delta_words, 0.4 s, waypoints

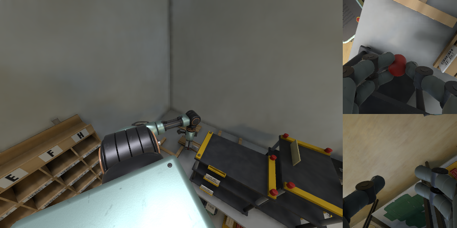R 287 744 -285, 15 98 -9, -22 13 97, 36, tips 0 -27 145, 12 26 147, -12 26 147. L 115 685 478, -2 99 -11, 21 11 97, 12, tips 0 14 145, 12 -14 146, -12 -15 146. Base. Head 65 40. Camera 1695, 0 64 76, 100 0 0

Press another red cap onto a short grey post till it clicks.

R right 0 tipaway 0 open 1t500500500i500500500m500500500 L right 6 up 127 near 45 tipaway 2 ccw 5 tipleft 2 close 12t500490496i500507498m500509497 B500500500
